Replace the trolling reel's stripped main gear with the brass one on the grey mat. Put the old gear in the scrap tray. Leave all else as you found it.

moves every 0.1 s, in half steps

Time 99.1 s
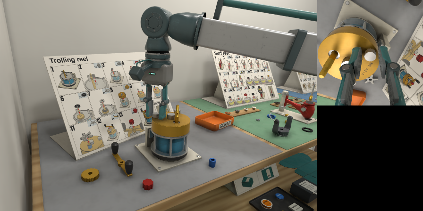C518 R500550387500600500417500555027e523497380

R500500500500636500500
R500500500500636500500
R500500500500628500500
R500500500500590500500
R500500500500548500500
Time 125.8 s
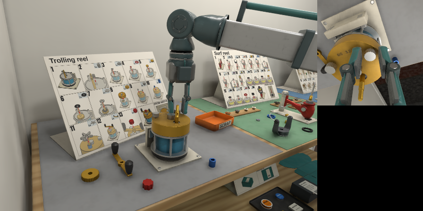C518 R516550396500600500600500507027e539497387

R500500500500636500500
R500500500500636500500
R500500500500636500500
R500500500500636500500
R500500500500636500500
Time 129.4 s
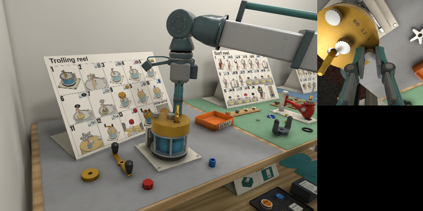C518 R516550396500600500508500600016e538497387

R500500500500394500500
R500500500500374500500
R500500500500368500500
R500500500500366500500
R500500500500364500500
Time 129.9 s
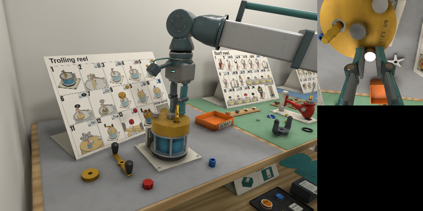C518 R516550396500600500428500569016e538497387

R500500500500364500500
R500500500500364500500
R500500500500366500500
R500500500500366500500
R500500502500366500500
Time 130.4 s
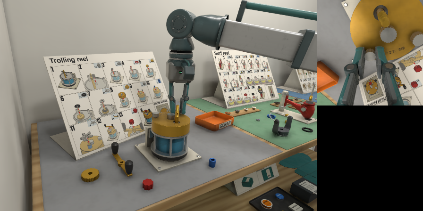C518 R516550396500600500403500475016e538497387

R500500502500364500500
R500500502500364500500
R500500500500366500500
R500500500500366500500
R500500500498366500500
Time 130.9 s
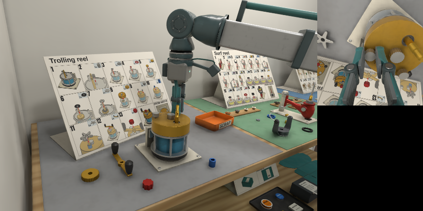C518 R516550396500600500469500405016e539497387

R500500500500364500500
R500500500500364500500
R500500500500364500500
R500500500500366500500
R500500500500366500500
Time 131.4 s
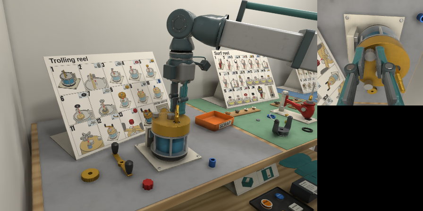C518 R516550396500600500565500424016e539497387

R500500500500366500500
R500500500500364500500
R500500500500364500500
R500500500500364500500
R500500500500366500500
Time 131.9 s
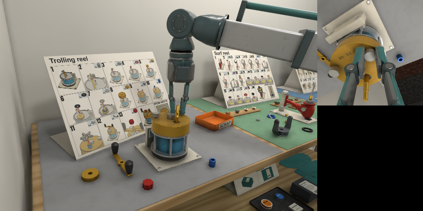C518 R516550396500600500599500514016e539497387

R500500500500366500500
R500500500500386500500
R500500500500424500500
R500500500500460500510
hold
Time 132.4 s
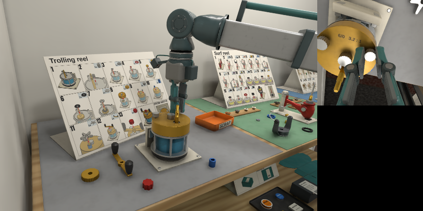C518 R516550396500600500564500577016e539497387

hold
hold
hold
hold
R500500500500524500500
